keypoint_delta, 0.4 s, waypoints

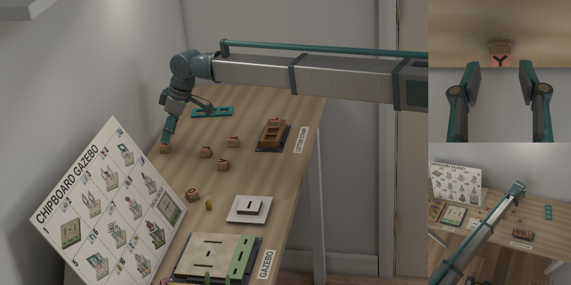R -238 947 1769, -36 93 7, -20 0 -98, 44. Base. Camera 1805, -6 49 87, 99 11 0

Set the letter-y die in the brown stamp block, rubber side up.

R488528502 B500500500
